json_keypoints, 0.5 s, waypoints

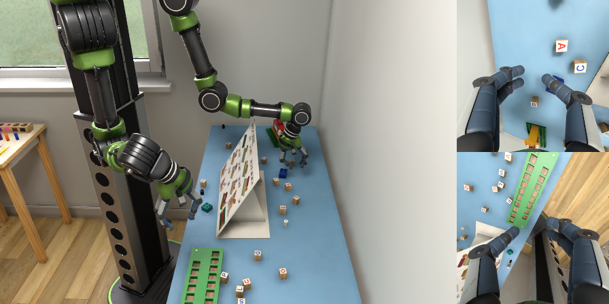R 355 -322 1037, 1 0 -100, -64 -77 -1, 43, tips 0 -31 145, 12 30 147, -12 30 147. L 496 332 838, 24 14 -96, -89 -37 -28, 28, tips 0 23 146, 12 -22 147, -12 -22 147. Base. Camera 796 -922 1693, -37 76 -53, 91 42 -3
{"right": {"points": [354.5, -322.1, 1157.3, 375.5, -297.5, 1037.5, 334.9, -346.2, 1037.1], "thumb": [0.0, -30.9, 145.5], "index": [11.5, 29.6, 146.8], "middle": [-11.5, 29.6, 146.7]}, "left": {"points": [466.6, 315.6, 953.2, 474.6, 323.0, 831.3, 517.0, 340.9, 844.6], "thumb": [0.0, 23.2, 145.6], "index": [11.5, -21.9, 146.7], "middle": [-11.5, -21.9, 146.8]}, "base": [0.0, 0.0, 0.000]}

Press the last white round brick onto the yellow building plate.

{"right": {"points": [354.5, -322.2, 1157.2, 375.8, -297.2, 1037.4, 334.6, -346.6, 1037.0], "thumb": [0.0, -31.1, 145.5], "index": [11.5, 30.5, 147.0], "middle": [-11.5, 30.5, 147.0]}, "left": {"points": [523.5, 145.8, 928.2, 514.5, 125.7, 807.9, 539.8, 166.0, 808.7], "thumb": [0.0, 22.7, 145.5], "index": [11.5, -21.6, 146.6], "middle": [-11.5, -21.6, 146.7]}, "base": [0.1, -0.1, 0.000]}
